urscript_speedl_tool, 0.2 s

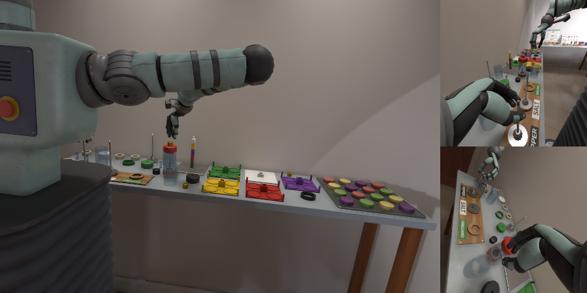R -163 198 913, 0 100 0, -55 0 83, 16, tips 12 25 104, 20 54 105, 5 54 105. L -531 255 963, 37 73 -58, -84 0 -54, 17, tips 13 -25 105, 20 -54 105, 5 -55 105. Base. Camera 1244, 2 24 97, 100 -8 0

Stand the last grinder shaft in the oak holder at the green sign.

speedl(in_tool([0.000, 0.000, 0.000, 0.00, 0.00, 0.00]), a=5) # right
rq_move(204) # right
set_thumb([0.000, 0.000, 0.000]) # right
set_index([0.000, 0.000, 0.000]) # right
set_middle([0.000, 0.000, 0.000]) # right
speedl(in_tool([0.035, -0.005, -0.037, 0.00, 0.00, 0.00]), a=5) # left
rq_move(200) # left
set_thumb([0.000, 0.000, 0.000]) # left
set_index([0.000, 0.000, 0.000]) # left
set_middle([0.000, 0.000, 0.000]) # left
set_base([0.000, 0.000, 0.00])
